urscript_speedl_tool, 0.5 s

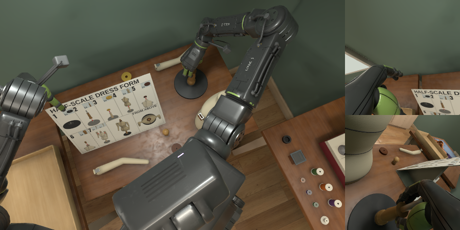R 76 971 459, 0 100 1, -64 0 -77, 17, tips 11 30 124, 24 63 125, 6 62 124, -9 40 59, -21 40 54. L -362 618 221, 0 100 0, 79 0 -61, 96, tips 15 12 123, 23 -106 124, 6 -106 125, -10 -40 66, -21 -39 59. Base. Camera 1109, -1 97 26, 100 1 0

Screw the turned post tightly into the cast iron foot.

speedl(in_tool([-0.001, 0.000, -0.002, 0.01, -0.01, 1.82]), a=5) # right
rq_move(253) # right
set_thumb([0.004, 0.009, -0.003]) # right
set_index([-0.002, -0.005, -0.002]) # right
set_middle([0.000, -0.002, -0.001]) # right
set_ring([-0.002, 0.003, -0.004]) # right
set_little([-0.001, 0.003, -0.005]) # right
speedl(in_tool([0.000, -0.001, 0.000, 0.00, 0.00, 0.00]), a=5) # left
rq_move(0) # left
set_thumb([0.000, 0.000, 0.000]) # left
set_index([0.000, 0.000, 0.000]) # left
set_middle([0.000, 0.000, 0.000]) # left
set_ring([0.000, 0.000, 0.000]) # left
set_little([0.000, 0.000, 0.000]) # left
set_base([0.000, 0.000, 0.000])
